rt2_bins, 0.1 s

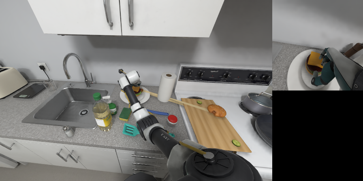R 658 -391 99, 28 13 -95, 51 -86 3, 29, tips 16 17 107, 16 78 108, 6 43 74, -10 40 66, -21 39 59. Base. Head -33 37. Camera 73 -51 590, 66 -43 -61, -54 -84 1

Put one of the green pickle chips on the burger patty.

0 124 126 128 129 128 126 179 128 128 128 128 128 128 128 128 128 128 128 128 128 128 128 128 128 128 128 128
